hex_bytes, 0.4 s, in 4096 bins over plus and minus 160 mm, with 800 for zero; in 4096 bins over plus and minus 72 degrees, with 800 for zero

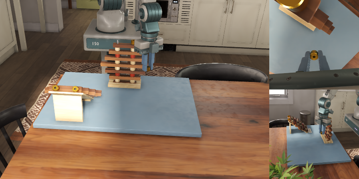R 68 498 1103, 0 100 -1, 83 0 56, 20. Camera 1402, 1 48 88, 100 -3 0

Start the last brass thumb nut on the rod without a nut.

96873D48A8067FD400FFF
